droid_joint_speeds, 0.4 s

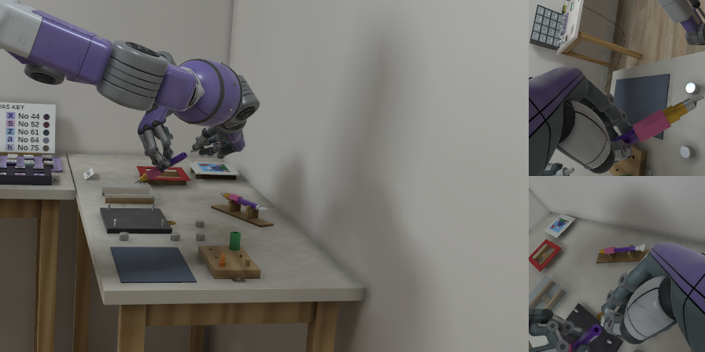R joints 84 18 -85 67 119 -46 21, 491 112 213, -59 60 -55, 80 53 -29, 0, tips 15 39 124, 24 53 126, 6 54 125, -10 43 56. L joints 52 54 -46 100 103 -72 -110, 426 165 168, 40 -29 -87, 62 79 3, 7, tips 16 -35 123, 25 -57 126, 7 -57 125, -10 -42 56. Torso joints 514. Base. Camera 217 -1682 528, 22 96 -20, 97 -21 8

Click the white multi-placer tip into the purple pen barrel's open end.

[-0.06, -0.05, 0.02, -0.04, 0.03, -0.02, -0.03, 1.00, 0.000, 0.000, 0.000, 0.000, 0.000, 0.000, 0.000, 0.000, 0.000, 0.000, 0.000, 0.000, 0.00, 0.00, 0.00, 0.00, 0.00, 0.00, 0.00, 1.00, 0.000, 0.000, 0.000, 0.000, 0.000, 0.000, 0.000, 0.000, 0.000, 0.000, 0.000, 0.000, 0.000, 0.000, 0.000, 0.000]
